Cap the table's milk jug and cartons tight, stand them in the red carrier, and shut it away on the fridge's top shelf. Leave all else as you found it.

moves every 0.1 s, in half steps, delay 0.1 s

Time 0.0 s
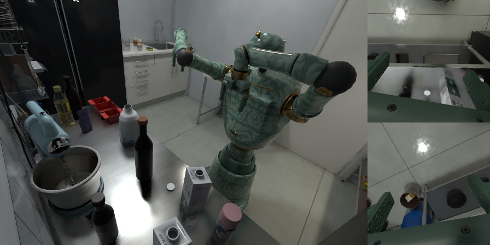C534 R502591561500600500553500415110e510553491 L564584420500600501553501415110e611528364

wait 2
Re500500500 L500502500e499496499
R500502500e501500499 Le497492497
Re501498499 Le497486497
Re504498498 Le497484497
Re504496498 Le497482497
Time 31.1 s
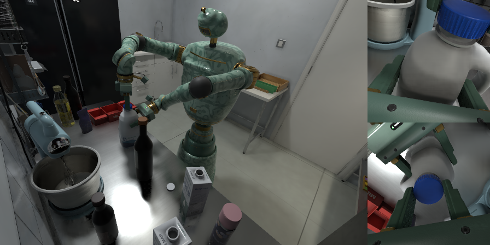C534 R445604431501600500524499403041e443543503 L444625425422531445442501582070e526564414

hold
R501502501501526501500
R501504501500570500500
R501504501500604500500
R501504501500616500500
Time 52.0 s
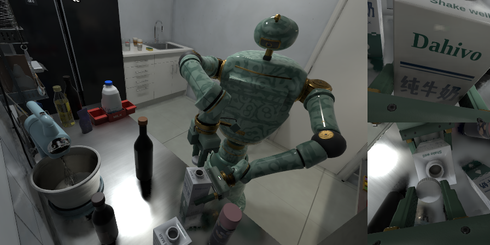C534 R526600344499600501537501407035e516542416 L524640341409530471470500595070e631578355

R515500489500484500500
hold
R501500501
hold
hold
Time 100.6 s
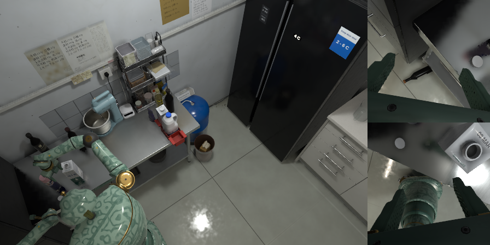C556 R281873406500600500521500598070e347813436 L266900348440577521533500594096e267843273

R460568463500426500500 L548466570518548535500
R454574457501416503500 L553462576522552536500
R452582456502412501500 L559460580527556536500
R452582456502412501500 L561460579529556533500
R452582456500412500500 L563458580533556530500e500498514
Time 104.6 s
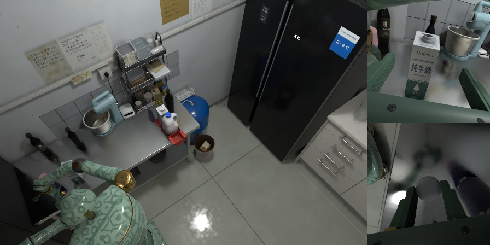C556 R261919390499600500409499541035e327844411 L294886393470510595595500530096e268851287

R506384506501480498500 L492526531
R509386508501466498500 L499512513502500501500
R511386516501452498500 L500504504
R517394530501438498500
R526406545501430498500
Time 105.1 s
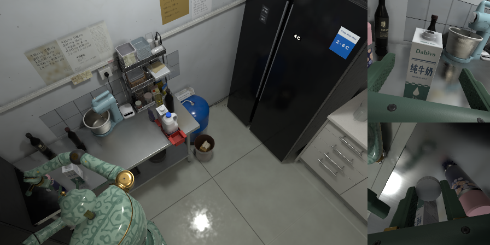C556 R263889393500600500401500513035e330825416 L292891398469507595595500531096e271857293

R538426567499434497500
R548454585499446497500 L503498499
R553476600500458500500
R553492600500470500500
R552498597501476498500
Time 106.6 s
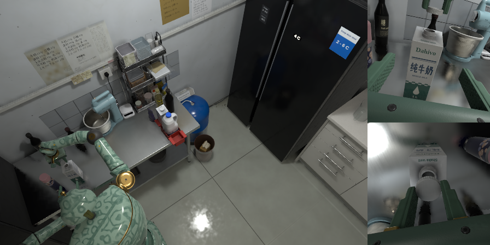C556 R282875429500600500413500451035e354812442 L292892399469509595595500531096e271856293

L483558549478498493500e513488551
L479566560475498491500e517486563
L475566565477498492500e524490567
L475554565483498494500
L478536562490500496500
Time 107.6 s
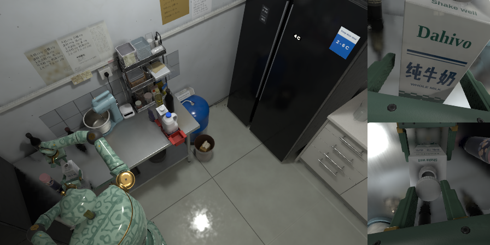C556 R282875429500600500413500451035e354812441 L282914429469530590595499532096e282858318

L493506522
hold
hold
hold
hold
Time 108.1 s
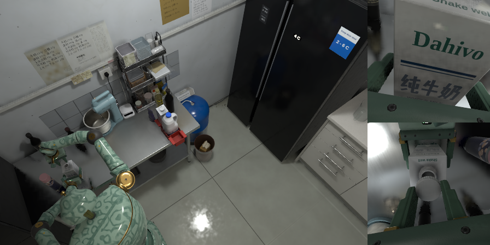C556 R282875429500600499413500451035e353812441 L281915432470530590595499532096e286860322

L500498500500500500472
hold
hold
hold
L499500497500498500495
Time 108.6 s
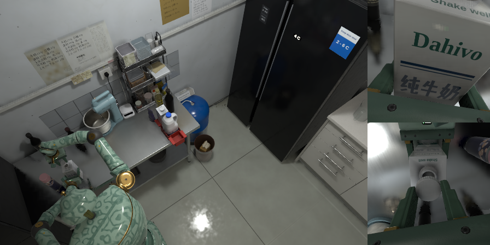C556 R283875429500600499413500451035e354812441 L281915433470530590595500532071e286860322

hold
hold
hold
L500500500
R500500500
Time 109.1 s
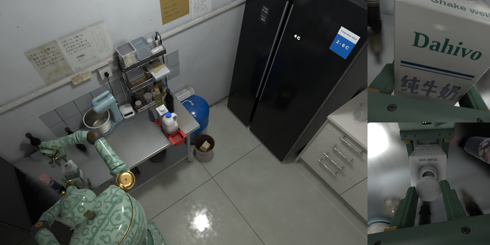C556 R283875429500600499413500451035e354812441 L281915432469530590594500533070e286860322

R502512501497500508500
R503528502493500515500
R507534504491500518500
R505534503490500515500
R503526502490500515500
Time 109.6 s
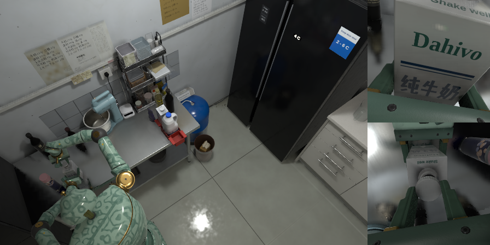C556 R283882430489599494413488452035e359817448 L281915432469530590594500533070e286860322

R502520501491500514500
R500512500495500508500
R498506499498500503500
R497502498
R495500497
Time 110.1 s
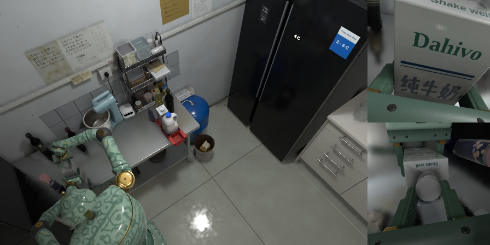C556 R283885430483598490414480452035e363821450 L280915432469530590594500533070e286860323

R493500496
R494500494501500498500
R495502497505500492500
R497504498510500485500
R497506498512500481500
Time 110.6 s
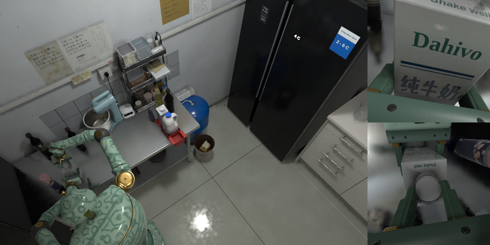C556 R282885429489599494413487452035e358820447 L280915432469530590594499533070e286860322

R498506499512500481500
R500504500509500486500
R502504501504500493500
R506504502 L502500501499502502500
hold
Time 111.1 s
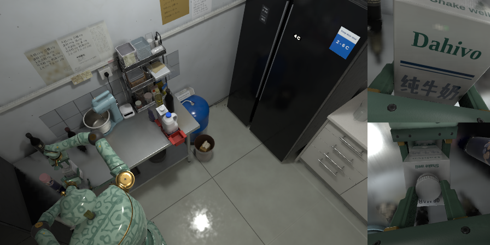C556 R282886429497600499413497451035e353818444 L280915432469530590594499533070e286860322

L502500501
R503504502504500493500
hold
hold
R503504502503508495500
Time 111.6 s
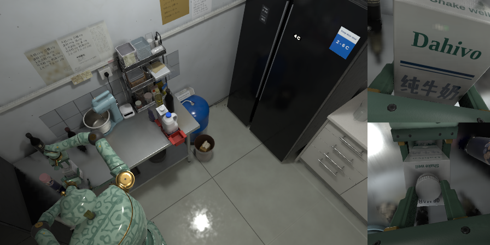C556 R282886429498600499413497451035e353818444 L280915432469530590594499533070e286860322

R504504500502546494500
R504504500500588493500
R504504500497612493500
R504506500497618493500
R503504499496620495500
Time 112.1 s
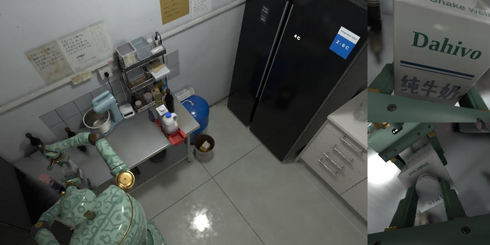C556 R282886429498600499402499521035e353819444 L280915432469530590594499533070e286860322

R503504499494618494500
R502504497493620496500
R502504497492618497500
R502504497490620496500
R501504498489620498500
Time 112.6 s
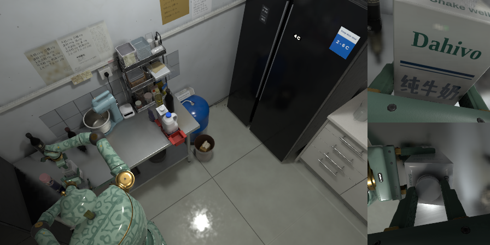C556 R282886429497600499459500591035e354821445 L280915432469531590595499532070e286859322

R499504497489618498500
R499502494489618498500
R498502496488620500500
R498502496489620502500
R495502497491618504500
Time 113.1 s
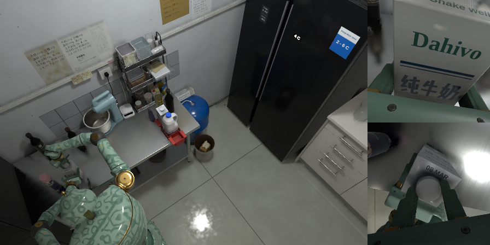C556 R283887429498600499568502574035e354823446 L280915433470531590595500532070e286859323

R495502497492616505500
R496502500493618507500
R496502500493618507500
R494502501493620507500
R495502504496618507500
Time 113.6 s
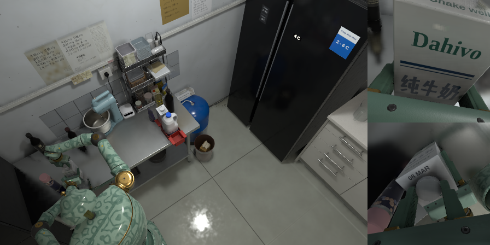C556 R282887429498600499598502479035e354826446 L280915432469530590595500532070e286860322

R495502504498618506500
R497502505498616506500
R498502503500618504500
R498502503498614503500
R498502503499574502500
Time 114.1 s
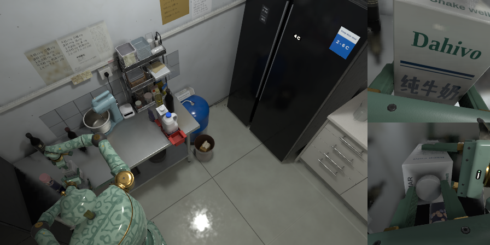C556 R282887429497600501534502406035e354829446 L280915432471530591595500530070e286859322

R501502503499534502500
hold
hold
R503502502500510496500 L500498500499492497526
R503502502500510493500
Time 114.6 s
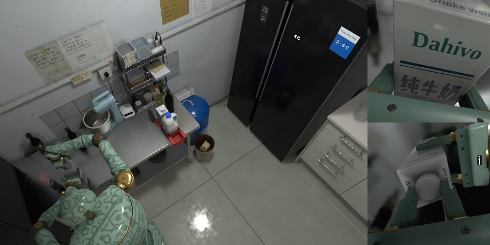C556 R282887429497600501522502402035e354830446 L280915432471530591595500530085e285859322

R504502500500506493500
L499500497
L503496488
L507492474
L517484451
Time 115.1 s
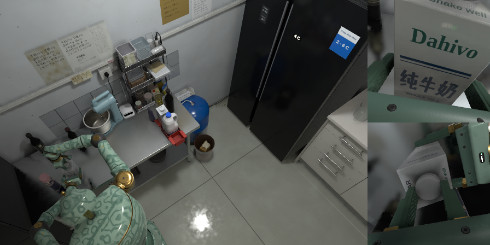C556 R282887429499600501520501402035e353829446 L281914430469531590595499533096e284859321

R504500500 L522474431499502502500
R504488500 L530458422501508503500e455462441
R504472500 L538442429502518504500e456450442
R503438499498500499500 L540428466506530506500e469442459
R509410501500496500500 L539422499506538506500
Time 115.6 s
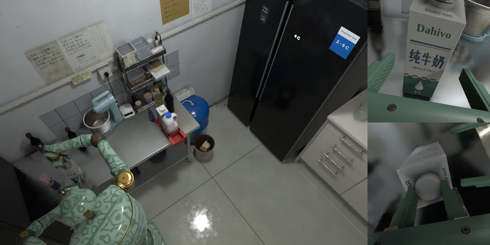C556 R282885430501600501519500402035e353829445 L288904415476530593597501525096e275852309

R535404515500480500500 L529438514506534506500
R565424532500464500500 L521460511504524505500
R585454542500456500500 L512480507
R586480540501456498500
R566492530501466498500
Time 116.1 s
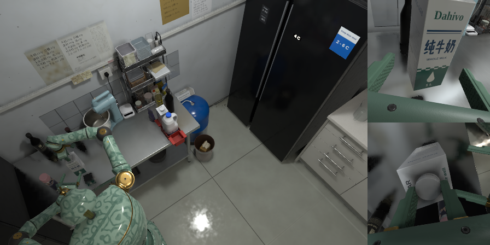C556 R295868436500600500543501410035e364818450 L293893417495526597600504504096e272842306

R540494518501478498500
R517494506500490500500
R507494500500496500500
hold
hold
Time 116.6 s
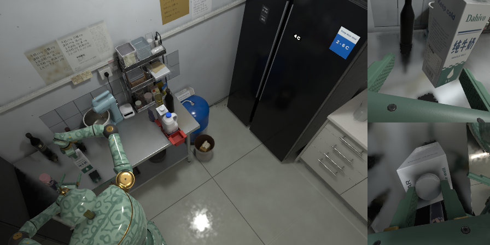C556 R303868440500600501556500417035e373818455 L293893417495526597600504504096e272842306

hold
hold
L502498497
hold
R502492497
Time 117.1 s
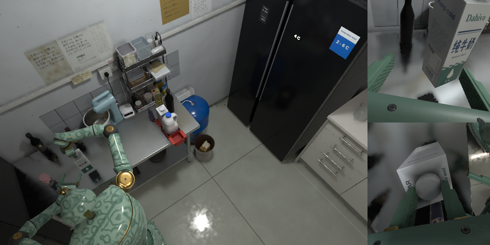C556 R303868440500600501556500417035e373818455 L293893417495526597600504504096e272842306

hold
hold
hold
hold
B500499498
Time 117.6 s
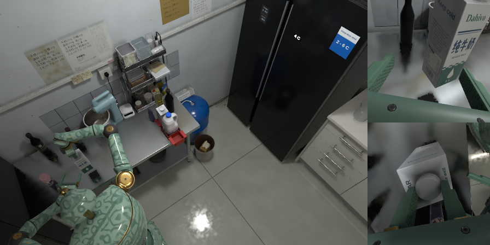C556 R303868440500600501556500417035e373818455 L293893417495526597600504504096e272842306

B499498496
B499497495
B498496493
B498495491
B497495489
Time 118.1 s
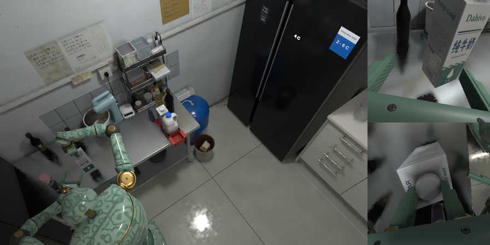C556 R306868443500600501554500416035e377818456 L296893420497526597600504502096e273842309

B497494487
B497493486
B497492485
B496492484
B496491483
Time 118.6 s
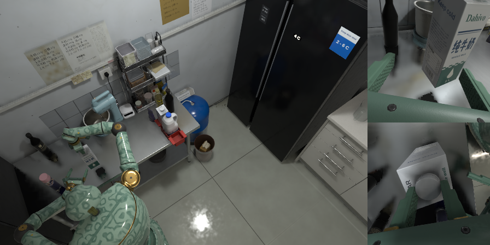C556 R315868448500600501550500413035e385818458 L304893426501526597600504498096e275842316

B496491483
B496491482
B496491482
B496491482
B496491482
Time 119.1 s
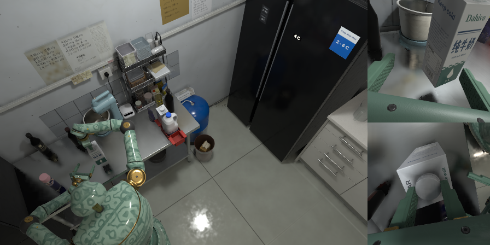C556 R327868456500600501544500410035e398818461 L315893435507526596600504491096e279842326

B496491482
B496491483
B496492484
B496492485
B497493486
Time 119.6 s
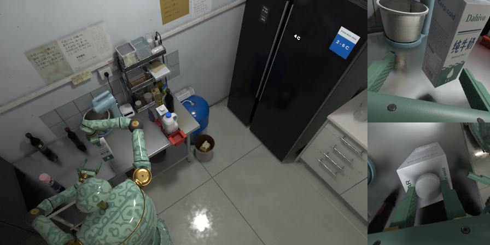C556 R340868462500600501539500408035e411818463 L326893442513526596599504485096e284842336

B497493487
B498494489
B498495491
B498496492
B498497494
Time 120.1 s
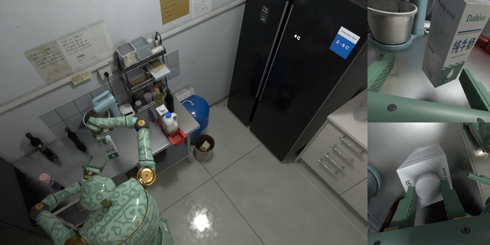C556 R348868467500600501535500406035e421818465 L334893447518526595598504481096e288842343

B499498496
hold
B500499498
B500499498
B499498496
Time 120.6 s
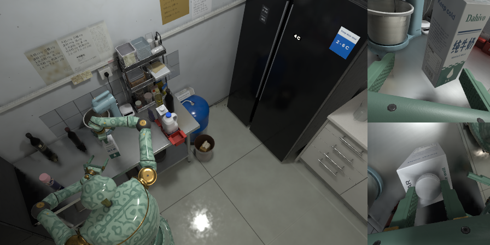C556 R350868467500600501534500406035e423818465 L336893448519526595598504480096e288842345

B498497494
B498496492
B498495491
B498495489
B497494488
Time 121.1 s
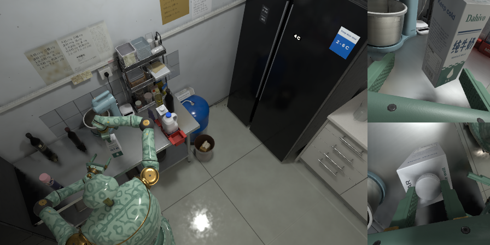C556 R356868470500600500531500405035e427818465 L340893450521526594597504477096e290842348

B497493486
B497492485
B496492484
B496491483
B496491483
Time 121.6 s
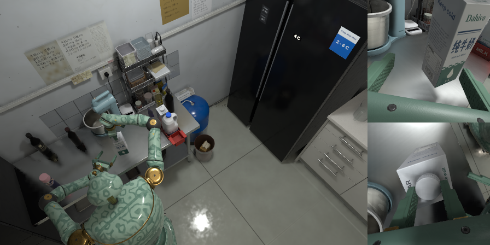C556 R367868474500600500526500404035e438818465 L351893455526526593596504472096e295842355

B496491482
B496491482
B496491482
B496491482
B496491482
